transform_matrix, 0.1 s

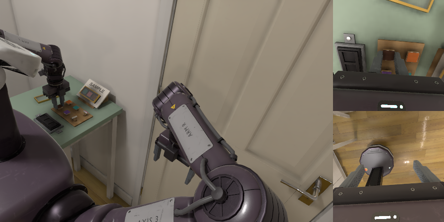R 391 -210 1097, 0 0 -100, 0 -100 0, 110. L 445 489 894, 0 0 -100, 100 4 0, 26. Base. Camera -35 -396 1663, 68 40 -61, 60 -78 17
right matrix: 1.000 -0.001 -0.002 0.391 -0.001 -1.000 -0.001 -0.210 -0.002 0.001 -1.000 1.097; gripper: 0.110
left matrix: -0.040 0.999 -0.003 0.445 0.999 0.040 -0.002 0.489 -0.002 -0.003 -1.000 0.894; gripper: 0.026
base: 0.000 0.000 0.000

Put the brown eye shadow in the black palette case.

right matrix: 1.000 -0.001 -0.001 0.390 -0.001 -1.000 0.000 -0.210 -0.001 0.000 -1.000 1.097
left matrix: -0.040 0.999 -0.004 0.445 0.999 0.040 -0.003 0.489 -0.003 -0.004 -1.000 0.895; gripper: 0.022
base: 0.000 0.000 -0.001
